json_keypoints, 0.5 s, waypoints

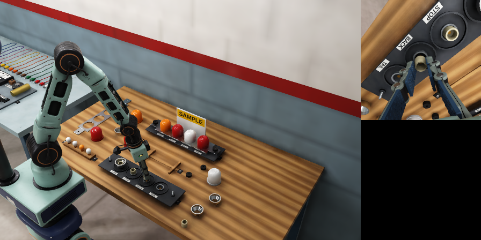R 338 -202 77, 15 -9 -99, 50 87 0, 23. Base. Camera -475 -1001 1190, 65 48 -59, 59 -81 -1
{"arm": {"points": [320.5, -191.6, 195.0, 327.6, -220.9, 76.8, 349.0, -183.4, 76.7]}, "base": [0.0, 0.0, 0.000]}

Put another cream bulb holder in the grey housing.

{"arm": {"points": [320.0, -190.5, 189.8, 327.8, -218.2, 71.6, 347.8, -183.6, 71.5]}, "base": [0.0, -0.1, 0.000]}
